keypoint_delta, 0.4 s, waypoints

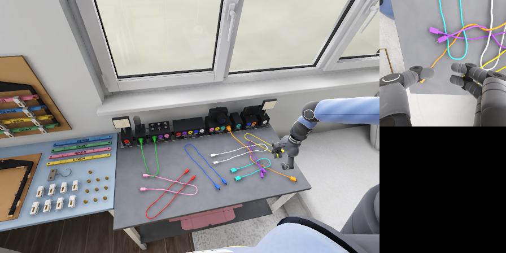R 527 877 538, -1 100 -5, -14 5 99, 32, tips 0 -28 159, 15 26 160, -15 27 160. Base. Head -16 49. Camera 962, 2 75 66, 100 -3 0

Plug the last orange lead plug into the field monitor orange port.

R584520437471498503521500488t500500500i500500500m500500500 B500500500
